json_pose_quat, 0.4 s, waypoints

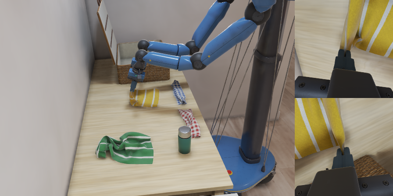R 664 -164 122, 31 -5 -95, 94 -15 31, 3. L 690 -3 121, 32 -5 -95, -94 15 -32, 3. Base. Camera 682 1451 926, -5 -86 -52, -99 9 -6
{"right": {"position": [0.664, -0.164, 0.122], "rotation": [0.121, 0.751, 0.641, 0.103], "gripper": 0.003}, "left": {"position": [0.690, -0.003, 0.121], "rotation": [0.105, -0.640, 0.751, -0.123], "gripper": 0.003}, "base": [0.000, 0.000, 0.000]}

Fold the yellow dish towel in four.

{"right": {"position": [0.616, -0.156, 0.095], "rotation": [0.069, 0.757, 0.647, 0.057], "gripper": 0.000}, "left": {"position": [0.642, 0.004, 0.094], "rotation": [0.060, -0.646, 0.758, -0.070], "gripper": 0.001}}
